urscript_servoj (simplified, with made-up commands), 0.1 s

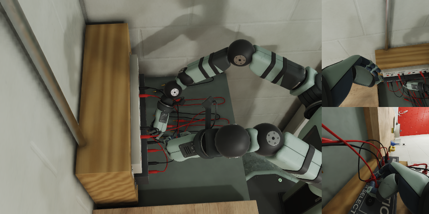R joints 115 23 7 72 -33 -22 -105, 648 -210 144, 56 0 -83, 0 100 0, 3, tips 15 28 90, 15 50 91, 5 36 57, -8 34 50. L joints 154 -1 33 49 30 -62 29, 585 26 587, 4 -61 -79, -92 -33 20, 9, tips 13 -29 105, 18 -50 105, 3 -50 105, -10 -51 102. Torso joints 752. Base. Camera 639 380 1363, -2 -50 -87, -100 6 -1
right: servoj([2.0031, 0.4063, 0.1258, 1.2559, -0.5708, -0.3858, -1.8287])
right: rq_move(245)
right: set_thumb([0.015, 0.028, 0.090])
right: set_index([0.015, 0.050, 0.091])
right: set_middle([0.005, 0.036, 0.057])
right: set_ring([-0.008, 0.034, 0.050])
left: servoj([2.6818, -0.0174, 0.5825, 0.8568, 0.5243, -1.0903, 0.5073])
left: rq_move(228)
left: set_thumb([0.013, -0.029, 0.105])
left: set_index([0.018, -0.050, 0.105])
left: set_middle([0.003, -0.050, 0.105])
left: set_ring([-0.010, -0.051, 0.102])
set_torso([0.752])
set_base([0.000, 0.000, 0.0000])

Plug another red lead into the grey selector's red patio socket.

right: servoj([2.0033, 0.4059, 0.1265, 1.2541, -0.5707, -0.3859, -1.8280])
right: rq_move(217)
right: set_thumb([0.014, 0.022, 0.091])
right: set_index([0.014, 0.056, 0.092])
right: set_middle([0.005, 0.036, 0.061])
right: set_ring([-0.008, 0.034, 0.055])
left: servoj([2.6840, -0.0161, 0.5836, 0.8599, 0.5252, -1.0891, 0.5073])
left: rq_move(227)
left: set_thumb([0.013, -0.028, 0.105])
left: set_index([0.018, -0.051, 0.106])
left: set_middle([0.004, -0.050, 0.105])
set_base([0.000, 0.000, 0.0003])
